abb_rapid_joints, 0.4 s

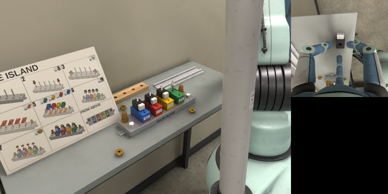R joints 52 30 107 10 39 154, 279 -381 63, 0 0 -100, -83 55 0, 44, tips 0 -30 146, 26 15 146, -26 15 146. Torso joints 280. Base. Camera -241 555 586, 66 -52 -54, -63 -77 -3
MoveAbsJ [52.3,29.8,107.4,9.9,38.5,153.7], vmax, fine, tool0;
g_MoveTo 44.2;
Set_thumb [0.0,-30.0,146.3];
Set_index [26.0,14.7,146.3];
Set_middle [-26.4,15.0,146.4];
Set_torso [280.0];
Set_base [0.0,0.0,0.0];

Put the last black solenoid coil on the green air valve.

MoveAbsJ [52.3,30.5,107.3,10.1,38.1,153.7], vmax, fine, tool0;
g_MoveTo 44.5;
Set_thumb [0.0,-30.1,146.3];
Set_index [26.3,14.6,146.2];
Set_middle [-25.9,14.5,146.3];
Set_base [-0.1,0.1,0.0];
